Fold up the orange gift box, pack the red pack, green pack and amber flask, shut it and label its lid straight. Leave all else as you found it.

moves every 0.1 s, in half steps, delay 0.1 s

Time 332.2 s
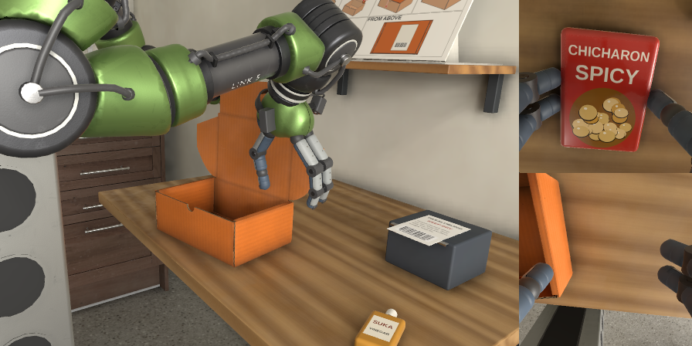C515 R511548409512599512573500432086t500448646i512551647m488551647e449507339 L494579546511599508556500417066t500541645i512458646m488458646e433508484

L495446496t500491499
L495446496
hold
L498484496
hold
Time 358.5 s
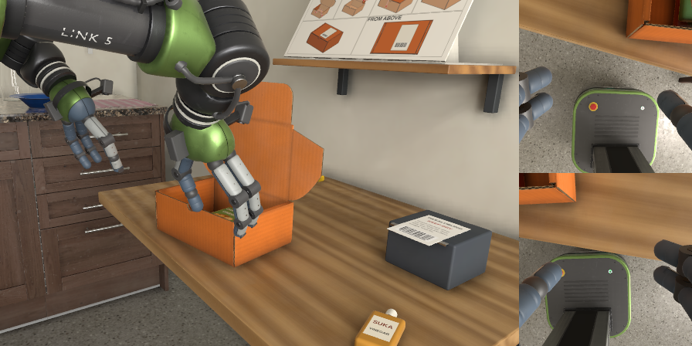C515 R488550388517595526576504436074t500455646i512546647m488547647e425475309 L429547445532593521570491429085t500552645i512450647m488449647e352474374

R640506544490490503500t500500499i500499500m500500499 L553486644500502491500
R633508534490490503500t500504500i500497500m500497500 L549484637500502491500
R624514512491490505500t500501500i500499500m500498500 L534488600
R613522488491492505500t500504500i500496500m500496500 L521492557
R598534454491492505500t500499500i500499500m500499500
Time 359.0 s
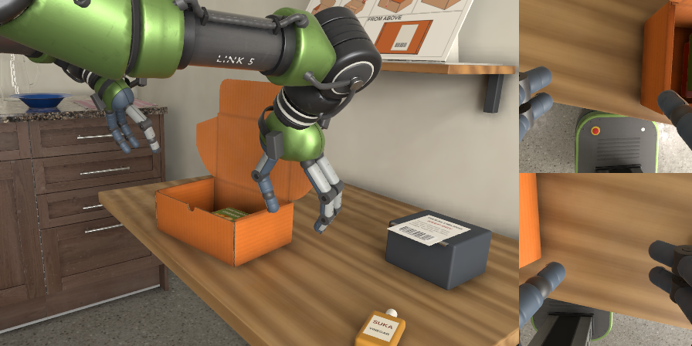C515 R515552395513597520580502441067t500458646i512542647m488543647e446484329 L438545471537591519568487428085t500552645i512450647m488449647e369483395

R584542422490492503500i500501500 L502496504
R572550399490492503500i500501500
R565554387490492503500
R561558380490492503500
R557556384490492503500
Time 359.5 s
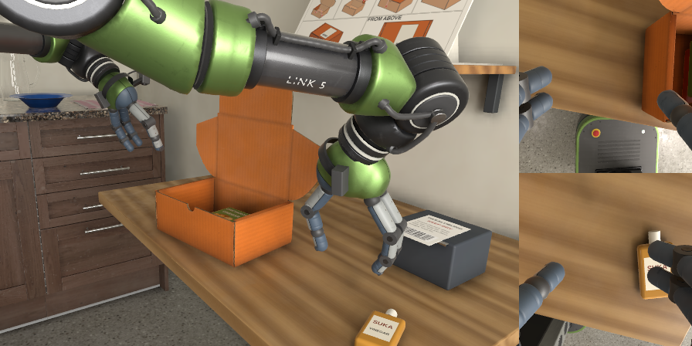C515 R531561380509598516584501445067t500457646i512542647m488542647e460484336 L439545472538591520568487428085t500552645i512450647m488449647e370483397

R541540413492494502500
R521522450
R507508478
hold
hold
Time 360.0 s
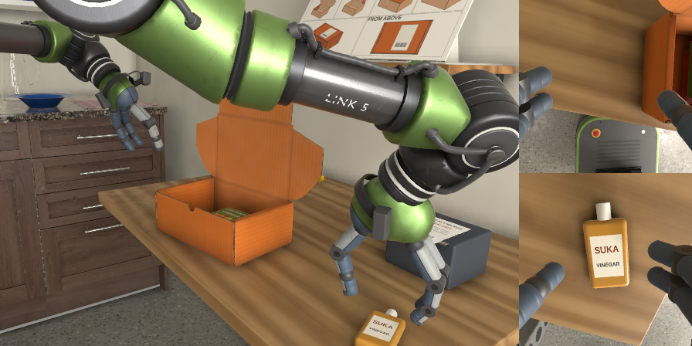C515 R537568367507599512585500448067t500457646i512542647m488542647e468484337 L439545472537591520568487428085t500552645i512450647m488449647e370483397

hold
hold
hold
hold
R497496499
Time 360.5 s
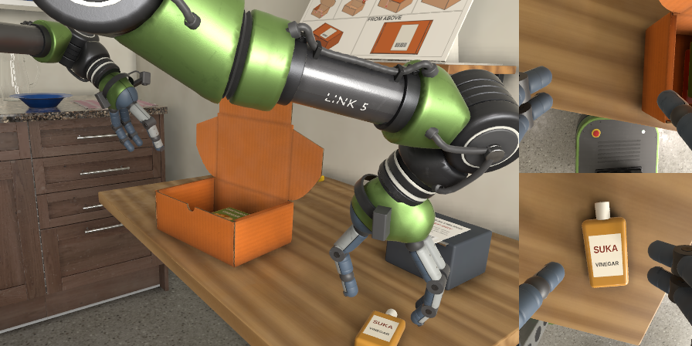C515 R537568367507599512585500448067t500457646i512542647m488542647e468484337 L439545472537591520568487428085t500552645i512450647m488449647e370483397

hold
hold
hold
hold
R503526501t500501500i500499500m500499500
R503552501500502500500t500505500i500496500m500496500
